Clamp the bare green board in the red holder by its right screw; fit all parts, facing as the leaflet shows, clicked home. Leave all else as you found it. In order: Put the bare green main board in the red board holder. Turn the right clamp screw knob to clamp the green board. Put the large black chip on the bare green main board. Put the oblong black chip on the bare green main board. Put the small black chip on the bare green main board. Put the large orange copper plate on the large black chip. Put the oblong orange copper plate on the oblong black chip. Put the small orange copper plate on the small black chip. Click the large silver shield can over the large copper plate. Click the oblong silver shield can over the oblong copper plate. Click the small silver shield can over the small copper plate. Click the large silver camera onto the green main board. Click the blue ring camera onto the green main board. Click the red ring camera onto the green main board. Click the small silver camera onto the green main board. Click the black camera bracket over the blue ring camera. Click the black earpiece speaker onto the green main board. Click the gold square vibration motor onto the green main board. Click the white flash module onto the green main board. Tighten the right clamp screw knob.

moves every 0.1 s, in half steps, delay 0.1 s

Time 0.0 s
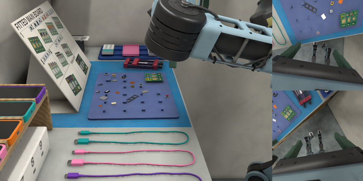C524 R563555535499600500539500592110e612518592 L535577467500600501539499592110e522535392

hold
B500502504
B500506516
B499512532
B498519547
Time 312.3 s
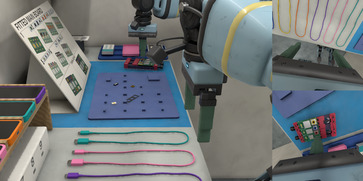C524 R509598551500600500401500516000e580556577 L533577375500600501495499600110e565538307

R500512500
R500510500
R500514500
R500520500
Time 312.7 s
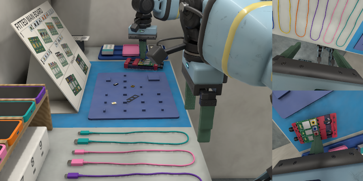C524 R509600551500600500401500516000e580556577 L533577375500600501495499600110e565538307

R500524500
hold
hold
hold
R500506500
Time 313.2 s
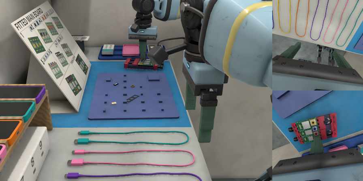C524 R509600551499600500401499516000e581556577 L533577375500600501495499600110e565538307

R500490497498500499520
R498480493
R499476489500500500500
R499486492
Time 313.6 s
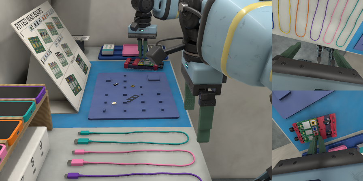C524 R508598550500600500401500516015e580556577 L533577375500600501495499600110e565538307

hold
R500500500
hold
hold
hold
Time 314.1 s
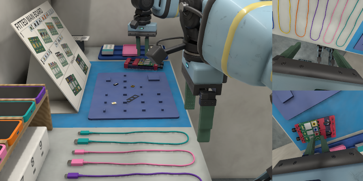C524 R508596549500600500401500516020e579556577 L533577375500600501495499600110e565538307

hold
R495500465500506500522
R490500426500512500500
R487500398500516500500e449504477
R487500388500518500500e440504470
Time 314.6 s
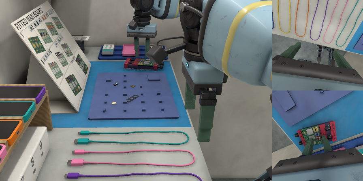C524 R507596541500600500402500520037e575557575 L533577376500600501495499600110e565538307

R485498384500518500500e432506461
R485500381500518500500e428504455
R485500381500518500500
R487500382500520500500
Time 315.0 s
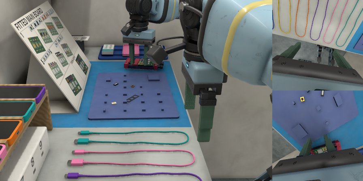C524 R505596520500600500405500532042e561557567 L533577375500600501495499600110e565538307

R485498384500520500500
R484500382500518500500
R485500384499518502500
R487500388499518502500e443496421
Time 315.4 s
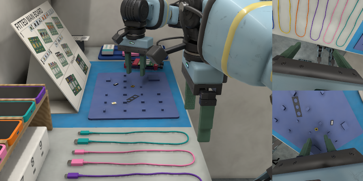C524 R502596491500600500411500547042e545559552 L533577375500600501495499600110e565538307

R489500402500516500500
R489504417500512500500
R492512440499508502500
R496520463
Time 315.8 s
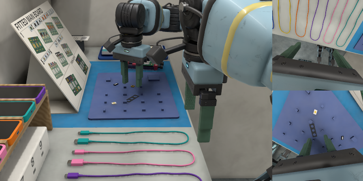C524 R499596469500600500418500557042e534559536 L533577375500600501495499600110e565538307

R498514483500502500500
hold
hold
hold
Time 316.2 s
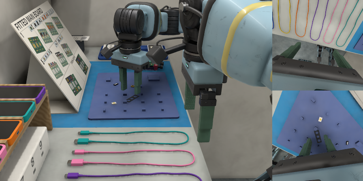C524 R499599464500600500419500558042e532560531 L533577375500600501495499600110e565538307

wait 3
R503520505500500500482
R505536509
R504538508500498500500
R502526504
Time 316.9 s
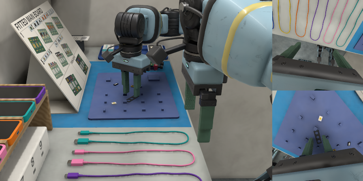C524 R499603465500600500419500558024e533562533 L533577375500600501495499600110e565538307

hold
R500504500
hold
hold
R500504500500500500497
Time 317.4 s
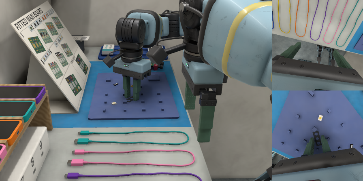C524 R499606466500600500418500558024e534564534 L533577375500600501495499600110e565538307

hold
R500504500500500500497
hold
hold
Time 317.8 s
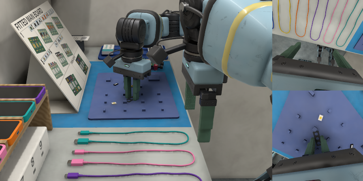C524 R499606465500600500418500558019e534564534 L533577375500600501495499600110e565538307

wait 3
R500500500500502500497
R498496499
R498490499
R500484500
R500488500
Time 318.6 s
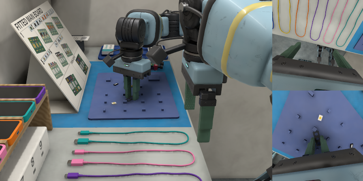C524 R499605465500600500419500558019e534563534 L533577375500600501495499600110e565538307

hold
hold
R502476520500508500500
R503456541500522500500e513474531
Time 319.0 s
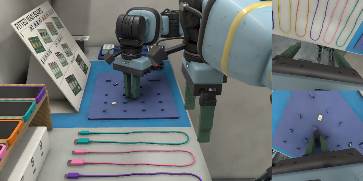C524 R499604465500600500419500558019e534563534 L533577375500600501495499600110e565538307

R506464563500550500500e524478547
R509486576501574498500e533492557
R509498582501586498500e540498562
R509498582502588501500
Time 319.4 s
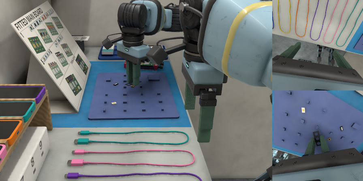C524 R501597478500600500443500582019e539559543 L533577375500600501495499600110e565538307

R510498580502588501500
R509498582500588500500
R508500580500588500500
R508500580502588501500
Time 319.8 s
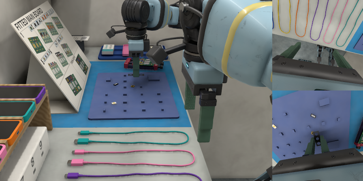C524 R502597493500600500498500600019e548559556 L533577375500600501495499600110e565538307

R509500579503588500500e549490544
R510498580501588498500
R509498582500588500500
R509500582500588500500
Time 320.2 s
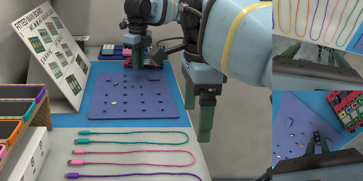C524 R504597513500600500566500575019e559558565 L533577375500600501495499600110e565538307

R509500579502586501500
R507500575503582500500
R508500567503572500500
R507502559500562500500
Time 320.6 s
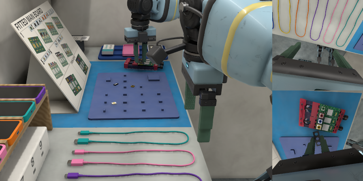C524 R506597528500600500596500528019e569558572 L533577375500600501495499600110e565538307

R505508548500544500500
R504516534502528501500
R502512517
R501504506
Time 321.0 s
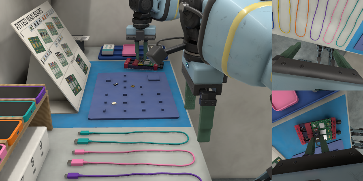C524 R507598541500600500599500485019e575557575 L533577375500600501495499600110e565538307

R500500500500500500500
hold
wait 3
R500502500
R499504502
